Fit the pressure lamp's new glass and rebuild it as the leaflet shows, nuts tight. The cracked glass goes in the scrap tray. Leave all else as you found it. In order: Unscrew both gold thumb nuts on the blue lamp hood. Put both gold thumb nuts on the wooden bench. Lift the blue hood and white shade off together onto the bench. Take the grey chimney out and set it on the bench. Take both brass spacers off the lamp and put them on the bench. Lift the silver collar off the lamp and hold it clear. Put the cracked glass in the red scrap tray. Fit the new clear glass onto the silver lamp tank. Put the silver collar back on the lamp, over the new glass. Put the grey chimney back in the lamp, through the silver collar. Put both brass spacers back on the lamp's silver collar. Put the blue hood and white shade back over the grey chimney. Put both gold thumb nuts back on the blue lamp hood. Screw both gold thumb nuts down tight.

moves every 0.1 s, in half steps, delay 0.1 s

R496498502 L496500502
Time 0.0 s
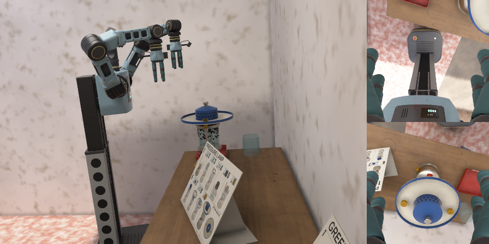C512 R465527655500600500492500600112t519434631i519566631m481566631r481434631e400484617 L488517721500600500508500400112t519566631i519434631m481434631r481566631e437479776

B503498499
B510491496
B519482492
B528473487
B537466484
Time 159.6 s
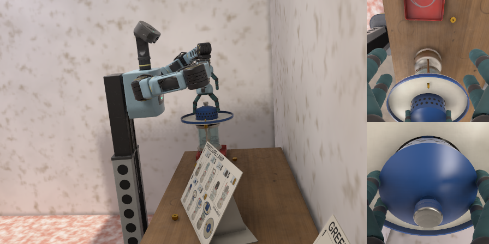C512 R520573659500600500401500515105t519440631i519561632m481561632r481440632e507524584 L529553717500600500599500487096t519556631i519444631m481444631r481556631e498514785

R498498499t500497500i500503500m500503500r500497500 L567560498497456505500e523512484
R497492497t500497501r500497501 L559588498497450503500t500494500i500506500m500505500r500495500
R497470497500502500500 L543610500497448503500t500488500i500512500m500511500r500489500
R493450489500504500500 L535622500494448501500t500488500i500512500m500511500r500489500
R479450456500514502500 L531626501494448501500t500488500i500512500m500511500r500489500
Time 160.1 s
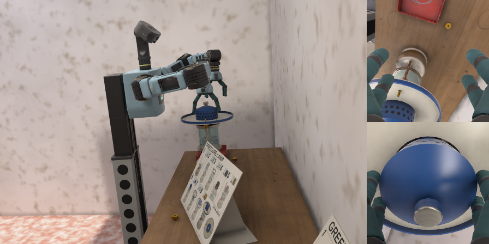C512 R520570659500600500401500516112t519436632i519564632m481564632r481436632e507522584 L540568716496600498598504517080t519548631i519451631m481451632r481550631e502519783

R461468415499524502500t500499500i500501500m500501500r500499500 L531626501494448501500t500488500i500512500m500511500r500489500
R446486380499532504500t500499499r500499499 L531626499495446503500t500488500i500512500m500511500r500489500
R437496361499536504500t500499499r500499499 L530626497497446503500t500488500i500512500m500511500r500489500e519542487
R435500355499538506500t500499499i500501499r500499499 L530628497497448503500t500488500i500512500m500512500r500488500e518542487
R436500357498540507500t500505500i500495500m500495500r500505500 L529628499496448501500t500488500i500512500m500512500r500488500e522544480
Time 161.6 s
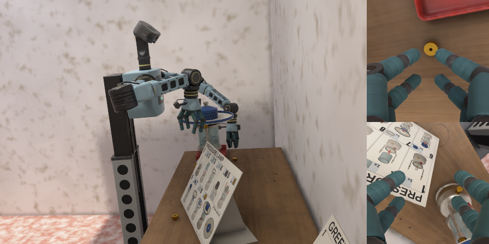C512 R497584587492600504439491579049t519470631i519535631m481536631r481464631e430535551 L560645716497599485534515593017t519516631i519483631m481483631r481517631e513552768

R427628440499538504500t500511500i500488500m500488500r500512500e413494530
R425628446499538504500t500505500i500488500m500487500r500513500e427490528
R435628444499540504500t500504500i500494500m500494500r500506500
R447626435499540504500i500494500m500494500r500506500
R458626428501540504500t500503499i500495498m500495498r500505498
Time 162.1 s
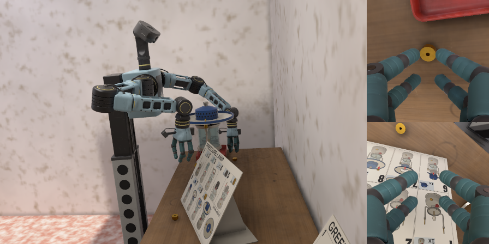C512 R483611574490599508464489593022t519482631i519520631m481521632r481480631e417533556 L560648716498599485532515594017t519517631i519483631m481483631r481517631e513552768

R460628423501538504500t500509497i500485495m500485495r500515495e517508492
R462628423499538502500t500503499i500494498m500494498r500506498e528514487 Le500504500
R463626425499538502500t500507498i500489496m500489496r500511496
R469616440499530502500t500495502i500507503m500506503r500494503
R477600456499522502500e572506474
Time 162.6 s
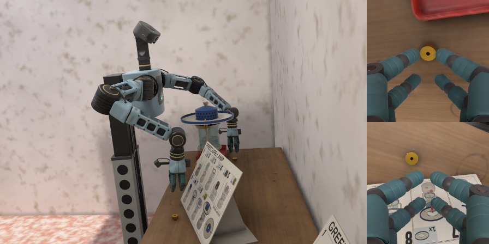C512 R476638558489599512491487599003t519489629i519508628m481509628r481492628e424535553 L560648716499599485532515594017t519517631i519483631m481483631r481517631e513552768

R488566476i500508503r500492503
R494534491
R498510499m500501500
hold
hold
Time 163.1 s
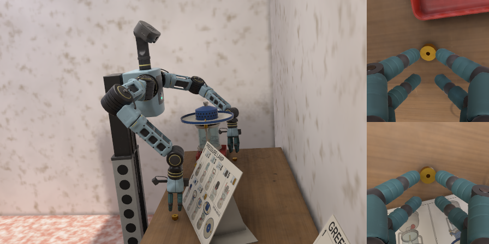C512 R474649554489599513498487599017t519483631i519516631m481517631r481484631e431536551 L560648716498599485532515594017t519517631i519483631m481483631r481517631e513552768

hold
hold
hold
R501498506
L499500502
hold
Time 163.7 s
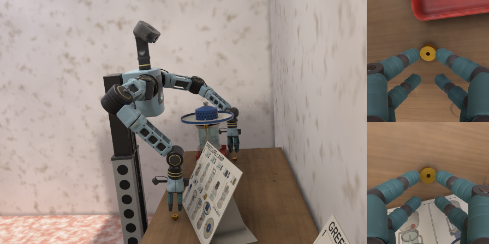C512 R474649554489599512498487599017t519483631i519517631m481517631r481483631e431536551 L560648716498599485532515594017t519517631i519483631m481483631r481517631e513552768

hold
hold
R491516506 L499518494
R486536510498502499500e531504492 L499538488
R488552509e551506490 L499554488
R493556506e559512490 L498558492
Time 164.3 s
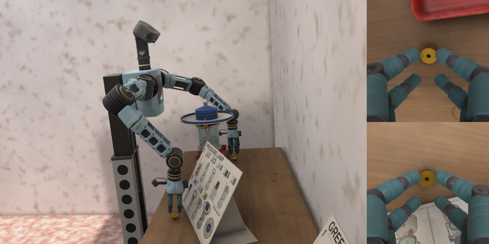C512 R473655555490599512498488599017t519483631i519517631m481517631r481483631e435536550 L560654714498599485532515594017t519517631i519483631m481483631r481517631e514555765

R497546503e551514491 L498548499
R497532503 L498534500
L497518503
R499506502 L497508503
hold
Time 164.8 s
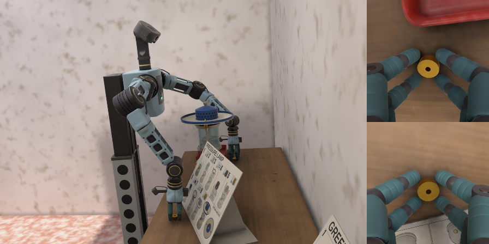C512 R473660556490599512499488599017t519483631i519517631m481517631r481483631e442538549 L560660714498599485532515594017t519517631i519483631m481483631r481517631e514560761

Rt500505500i500495500m500495500r500505500 Lt500495500i500505500m500505500r500494500
hold
Rt500505500i500495500m500495500r500505500 Lt500495500i500505500m500505500r500494500
Rt500505500i500495500m500495500r500505500 Lt500495500i500505500m500505500r500494500
Rt500505500i500495500m500495500r500505500 Lt500495500i500505500m500505500r500494500
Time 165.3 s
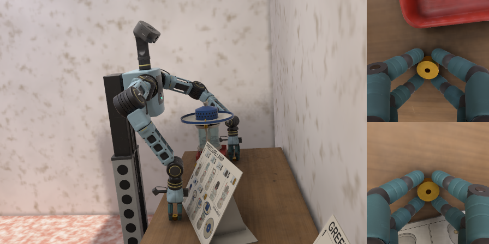C512 R473660556490599512499488599006t519489631i519511631m481511631r481489631e442538549 L560660714498599485532515594006t519511631i519489631m481489631r481510631e514560761

Rt500505500i500495500m500495500r500505500 Lt500495500i500505500m500505500r500494500
Rt500505500i500495500m500495500r500505500 Lt500495500i500501500m500505500r500499500
Rt500502499i500496498m500496498r500504498 Lt500498499i500504498m500504498r500495498
R499498502t500504497i500492496m500492496r500508496 Lt500495497i500509496m500508496r500491495
Lt500496497
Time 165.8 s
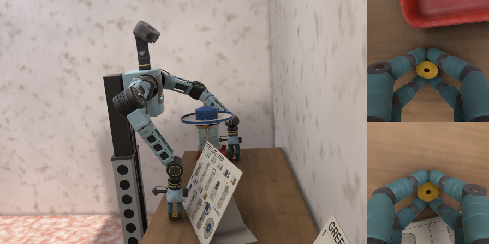C512 R473660556490599512499488599000t519493631i519507631m481507631r481493631e442538549 L560660714498599485532515594000t519506631i519492631m481493631r481507631e514560761

R499494502t500506498i500492497m500492497r500509497 L499496502t500494498i500510497m500509497r500490496
R499478502i500492497m500492497r500509497 L499478502
R498460500 L499460502
R498446500 L499446502i500509496m500508496
R497444503r500508496 L499442502r500490496
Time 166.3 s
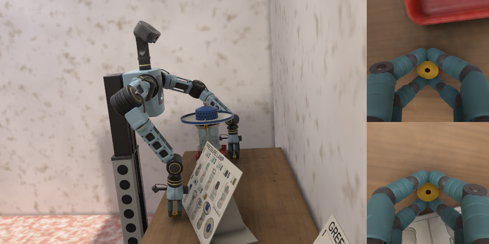C512 R473655556490599511499488599000t519494631i519507631m481507631r481493631e438536550 L560656714499599485532515594000t519505631i519493631m481494631r481506631e514557764

R499458502 L498458500
R499476502
L499492502498500500500
hold
L499498502
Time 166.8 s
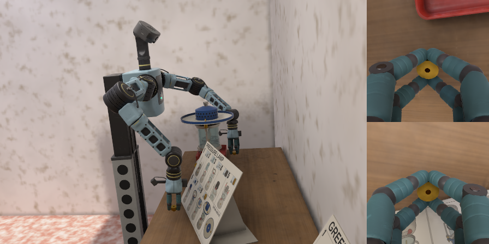C512 R473650556490599512498488599000t519494631i519507631m481506631r481493631e434533550 L560650714499599484532516593000t519505631i519493631m481494631r481506631e513554766

hold
hold
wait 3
R506464517500456500500 L490452494
R514428534500414500500 L480406486502500500500
R522398546500380498500 L472366480502502500500e498424535
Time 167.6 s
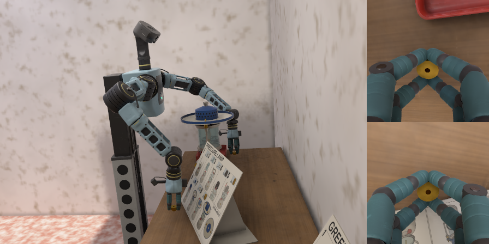C512 R473648557489599511488488599000t519494631i519507631m481506631r481493631e432532551 L560647713499599484532516593000t519505631i519493631m481494631r481506632e513550768

R523390550500368498500 L468356479
R523390550500364500500e470480512 L468352479502504501500
R525390550500364500500e472482511 L470352477
R527390549500364500500e476480510 L470352477
R530388546500364500500e480484509 L470352477500504502500
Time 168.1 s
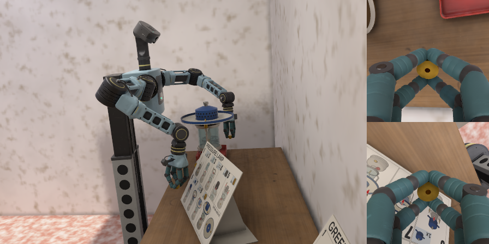C512 R479625566486599498413489549000t519494631i519507631m481506631r481493631e424527553 L554618709499599486533514593000t519505631i519493631m481494631r481506631e511535775

R545390530498364500500e493490504 L470352477502504501500
R565390513498364500500e505500497 L468352477
R578390506500364500500e515508492 L468354477
R580390507500364500500 L467356475502502501500
R572388517502364500500 L459370469502504501500
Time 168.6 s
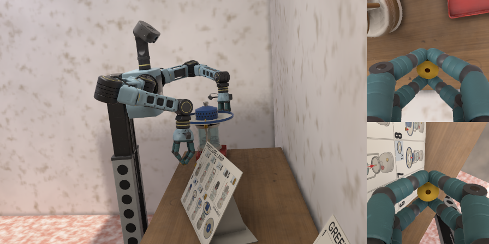C512 R492600571496599486415489448000t519494631i519507631m481506631r481493631e425526553 L547585703499599487535513593000t519505631i519493631m481494631r481506631e509523776

R562388526500364500500 L449386459
R552390537500364500500 L430416443
R544392547500364500500e530516488 L413444431500502502500
R538402561502362500500e540518488 L402474421500504502500
R533414574502362500500e554520487 L402494421
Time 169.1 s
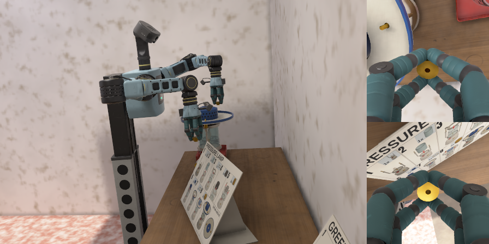C512 R503580577508599488485489402000t519494631i519507631m481506631r481493631e430529552 L535569693499599488537512592000t519505631i519493631m481494631r481506631e511515771

R533430591502364500500 L428516442500502502500
R532446605500364500500 L457530467
R530464620500364502500 L481530490
R526480632500364502500 L494518499
R517490636500364502500
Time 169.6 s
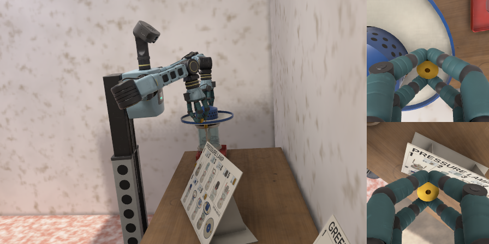C512 R510568597514599499573489432000t519494631i519507631m481506631r481493631e449532549 L524572684498599489538511592000t519505631i519493631m481494631r481506631e513514766

R506496634502362501500
R501498628502362501500e626516525
R501498621502364501500e626514537
R516500614502368501500e627516549
R530504604502378501500e622516559
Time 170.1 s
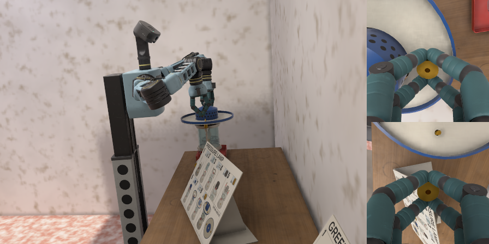C512 R512568623507599510597491522000t519494631i519507631m481506631r481493631e475535555 L524573684498599489538511592000t519505631i519493631m481494631r481506631e513514766

R529520575502412500500
R517532545502448500500
R504530517
hold
hold
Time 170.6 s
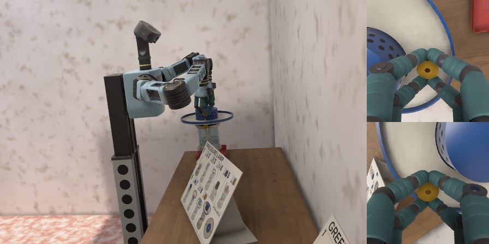C512 R517572635500599513575491566000t519494631i519507631m481506631r481493631e486538560 L524573684498599489538512592000t519505631i519493631m481494631r481506631e513514766

hold
hold
hold
hold
R499500502500496500500 L496500501502502500500
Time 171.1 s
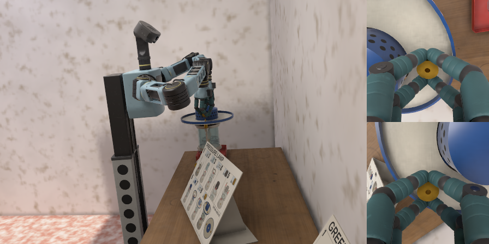C512 R517572635501599513575491566000t519494631i519507631m481506631r481493631e486538560 L524573684497599489538512592000t519505631i519493631m481494631r481506631e513515766

R499502502500494498500 L496502501502506501500
R499506502498492499500 L496506501502506501500
R499510502 L496510501502506501500
R499514502498496500500 L496514501
R499516502 L496516501
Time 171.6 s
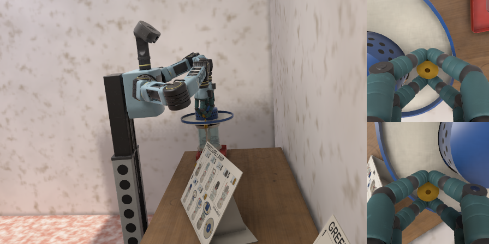C512 R517574635501599512572491569000t519494631i519507631m481506631r481493631e486539561 L524574684496599490541510591000t519505631i519493631m481494631r481506631e514515765

R498516500 L496516501
R498516500 L498514500
R498516500 L498514500
R498514500 L498512500
R498510500 L498510500
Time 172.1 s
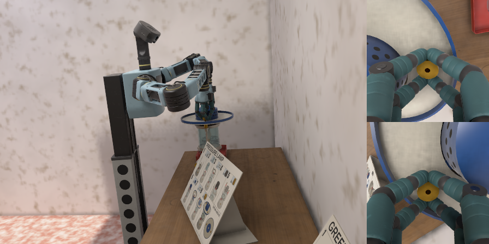C512 R517578635500599512572491569000t519494631i519507631m481506631r481493631e486540561 L524578684496599491541510591000t519505631i519493631m481494631r481506631e515516764

hold
hold
hold
R498500500507546504500 L497500503490546492500
R498500500515592509500 L497500505480592486500
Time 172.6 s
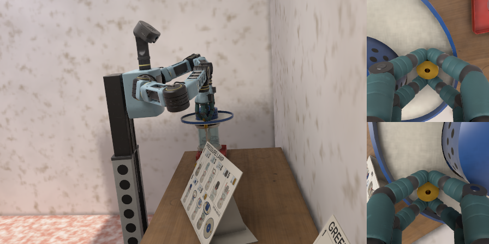C512 R517578635501599513575491566000t519494631i519507631m481506631r481494631e485540560 L524578684497599490545511589000t519505631i519493631m481494631r481506631e515517765

R496498501514630515500 L497500505479630481500e489526531
R496498501511642520500 L497500503486642477500
R496498501506644525500 L497498503491644473500
R497500503506644525500e498492499 L497498503495646472500
R499500502505646528500 L497498503495646472500
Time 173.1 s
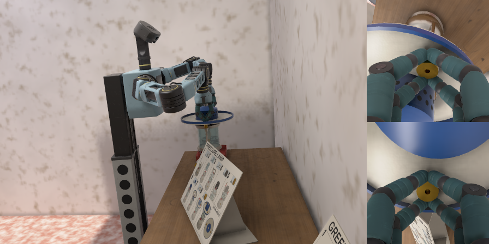C512 R517578635503598518597502475000t519494631i519507631m481506631r481494631e482540558 L524578684497598482599505511000t519505631i519493631m481495630r481504631e513522769

R499498502504646526500 L497498503495646472500m500507497
R499498502504646526500 L497498503495644472500e502510500
R499498502504646526500 L499500502495644472500
R499500502504646526500 L499500502495644472500
R499500502505646528500 L499500502496646474500r500492496
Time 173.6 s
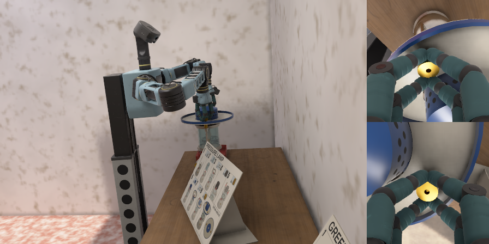C512 R517578635503598518525517405000t519494631i519506631m481506631r481494631e482539558 L524578684497598482559487420000t519505631i519493631m481497630r481504631e514525769

R499500502505644528500 L499500502496646474500
R499498502504644526500 L499500502496646474500
R499498502504644526500r500508497e502492500 L499500502495644472500e502512500
R499498502504646526500 L498500500495644472500
R499500502505646528500 L498498500495646472500
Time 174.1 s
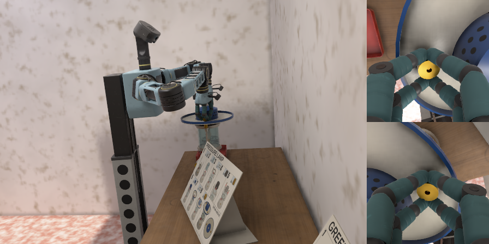C512 R517578635503598518428515432000t519494631i519506631m481506631r481495631e481538558 L524578684497598482459483410000t519505631i519493631m481497630r481505631e514528769

R498500500505646528500 L498498500496646474500e502510500
R498500500505644528500i500492497m500493497 L496500501496646474500
R496498501505644528500 L496500501495646472500t499497498
R499498502505646528500 L496500501493646473500
R499498502505646528500t499504498 L497500503493644473500e499510502
